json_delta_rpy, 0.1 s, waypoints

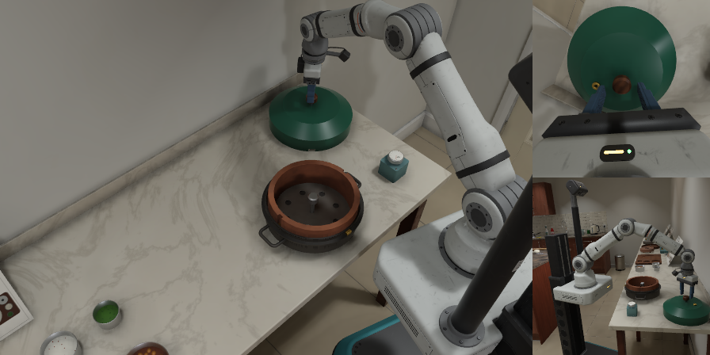R 721 70 123, 0 -1 -100, -84 54 0, 58. Base. Camera -339 706 1128, 60 -27 -75, -42 -91 0

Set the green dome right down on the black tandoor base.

{"arm": {"position": {"x": 0.5, "y": 0.6, "z": -26.6}, "rotation": {"roll": 0.1, "pitch": 0.4, "yaw": 0.4}, "grip": 0.16}, "base": {"forward": 0.9, "left": 0.0, "turn_left": 0.0}}
